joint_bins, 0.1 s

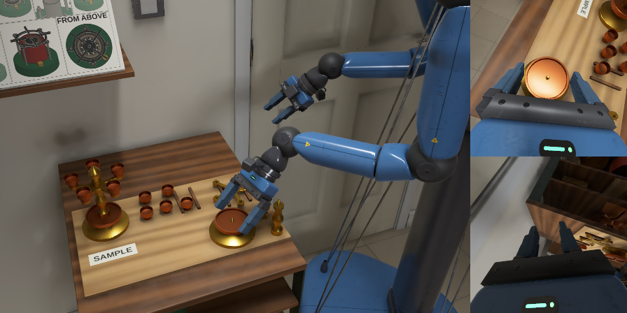R joints -3 -36 124 0 -43 -42, 373 -198 118, 70 4 -71, -52 72 -47, 42. L joints -24 -11 97 -42 -68 -107, 462 201 61, 55 44 -71, 63 -78 1, 94. Torso joints 776. Base. Camera 391 1034 845, 6 -81 -59, -100 -8 0

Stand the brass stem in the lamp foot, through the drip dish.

127 128 129 127 127 118 113 129 128 134 132 123 130 255 128 128 128 128
